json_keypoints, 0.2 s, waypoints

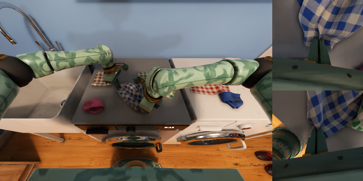R 380 -41 896, 9 16 -98, 86 -51 0, 2. L 547 116 865, -5 -15 -99, -96 29 0, 2. Base. Head 0 52. Camera 170 0 1297, 62 0 -78, 0 -100 0
{"right": {"points": [368.8, -60.2, 1014.4, 370.3, -35.4, 896.5, 389.1, -46.5, 896.4]}, "left": {"points": [552.8, 133.9, 983.8, 535.9, 118.8, 865.4, 557.2, 112.3, 865.3]}, "base": [0.0, 0.0, 0.000], "head": [0.001, 0.902]}

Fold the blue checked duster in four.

{"right": {"points": [369.2, -60.1, 1014.2, 371.1, -35.6, 896.3, 388.9, -46.1, 896.2]}, "left": {"points": [552.8, 134.0, 980.3, 535.6, 119.0, 861.9, 556.6, 112.5, 861.8]}, "base": [0.0, -0.1, 0.000], "head": [0.004, 0.902]}
